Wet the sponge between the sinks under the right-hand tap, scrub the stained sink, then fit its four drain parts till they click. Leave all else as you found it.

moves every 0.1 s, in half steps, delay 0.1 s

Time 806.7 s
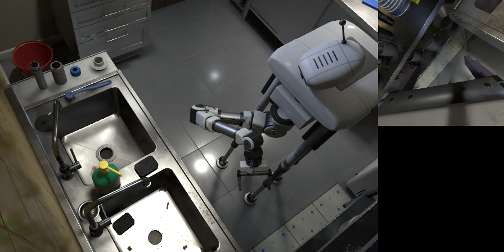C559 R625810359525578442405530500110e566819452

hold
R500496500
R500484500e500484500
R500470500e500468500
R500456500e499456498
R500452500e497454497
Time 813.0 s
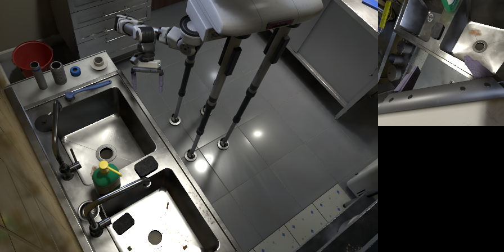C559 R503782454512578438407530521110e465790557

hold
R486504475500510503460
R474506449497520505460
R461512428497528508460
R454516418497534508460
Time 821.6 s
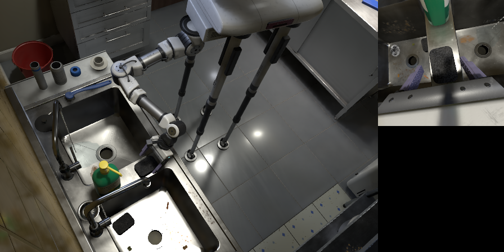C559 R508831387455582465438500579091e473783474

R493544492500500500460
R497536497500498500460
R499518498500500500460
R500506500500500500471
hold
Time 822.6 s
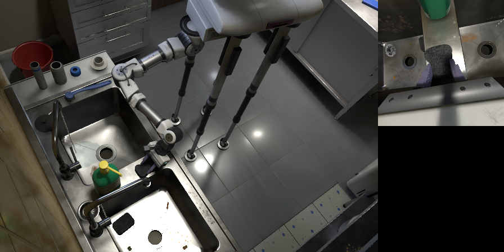C559 R507838386455582465438500579041e473787474

R490460506500502500500
R466458516498504501500
R442470527498506504497
R422490539498508504496
R412504545498508504508
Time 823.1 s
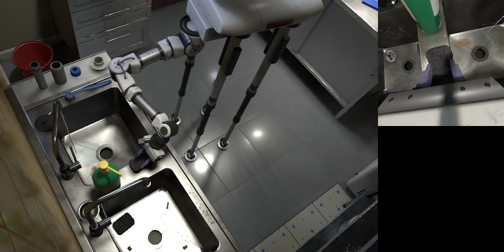C559 R493831392452581466442500582040e467782483

R408516547497510505500
R408520544495510504500
R430518532497508503500
R468508515
hold
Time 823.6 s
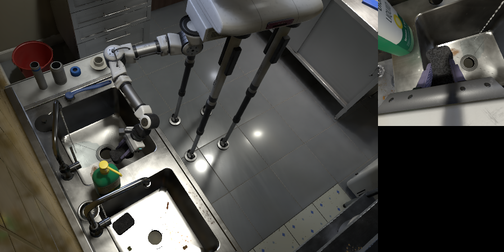C559 R476834400448579467447500585040e461784498

hold
R471508512500504503500
R442516525498506504500
R423524533497508503500
R414528538498510504500
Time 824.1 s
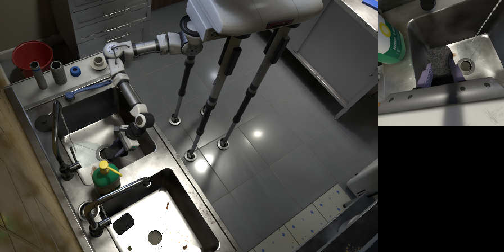C559 R466837405445577468450500587040e460785505

R411532541498510504500
R411532541497508505500
R411532541497508505500
R410532540497508505500
R410532540497508505500
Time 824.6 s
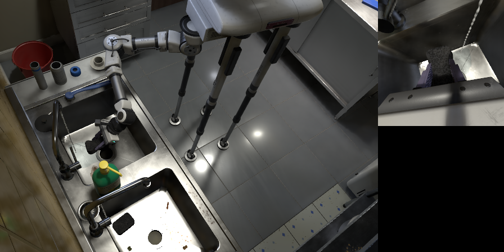C559 R441846415439574472458500591040e458788520

R412532540498508507500
R414530538498510507500e501506531
R420526536497510508500e501504526
R437518529498508507500
R459514520498506504500
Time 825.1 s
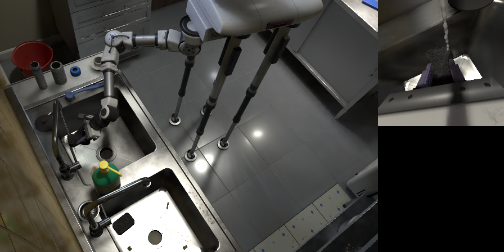C559 R419853425432569476466499594040e459790527

R480506510
R493502504498502501500
hold
hold
R495500497
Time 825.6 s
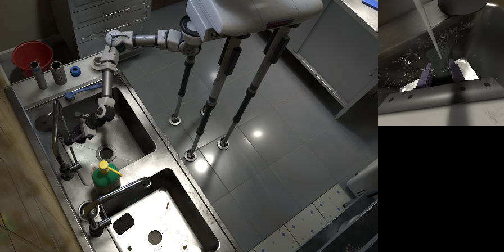C559 R417854426431568476467500594040e459791528

R490500495
R488500495
R489500496
R499500498
R513498502
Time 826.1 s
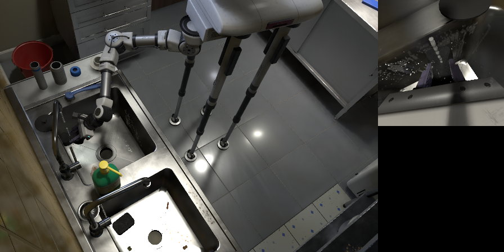C559 R414854425431568476467500594040e459791527

R518498505
R515500505
R508500503
hold
hold
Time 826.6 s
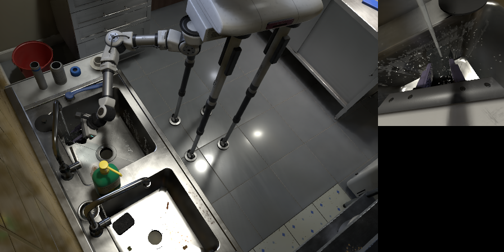C559 R418854426431568476467500594040e459792528

hold
R510474494500496500500
R521446484500494500500
R523424472500492500500
R521412463501492502500e491448478
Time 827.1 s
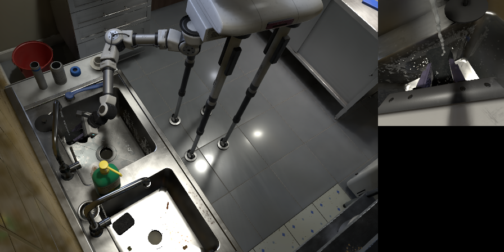C559 R422842422432568473462500593040e458787528

R516406457501494502500
R507404454498496501500
R500406452498494501500
R500410449500492500500
R503422436500486500500
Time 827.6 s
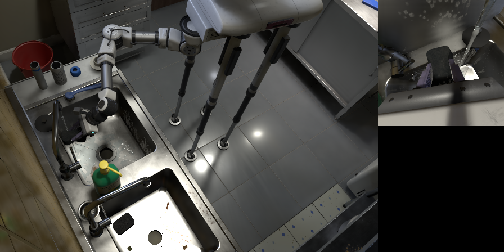C559 R424817409433568468457500590040e457774519

R506442422498478501500
R509476428498476501500
R508506445498482501500
R503532470500490500500
R502548490500496500500e498518494
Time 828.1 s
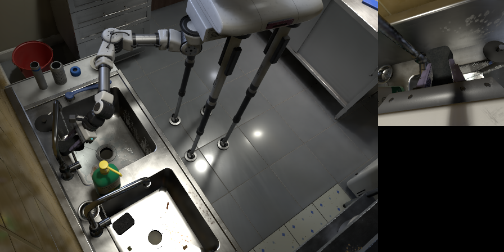C559 R425814395438567458444500583040e458773510

R502556499
R502550499
R500542500
R500530500
R500518500
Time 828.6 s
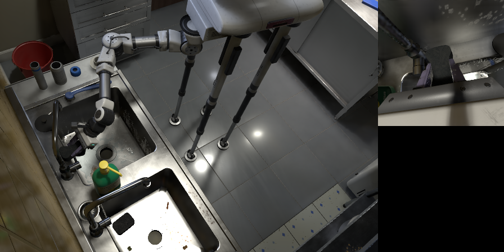C559 R425825394438566458443500582040e458778510

hold
R500512500
hold
hold
R505502503
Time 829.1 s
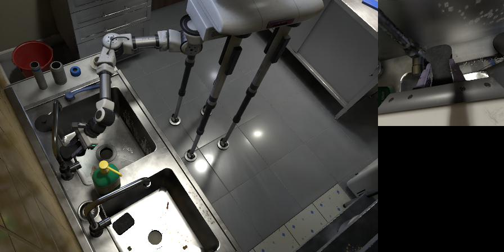C559 R425825394438566458443500582040e458778510

R514488509
R534488526502500496500
R557500543502502496500
R564528548503504495500
R557562543506504492500e500524518
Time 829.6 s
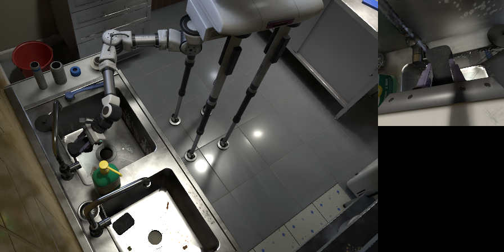C559 R436826402440569460444500583040e458778516

R541590528506504492500e502536506
R526600514505504493500e506548495
R517604504503500495500e508550491
R509604498503500495500
R505606496503498495500
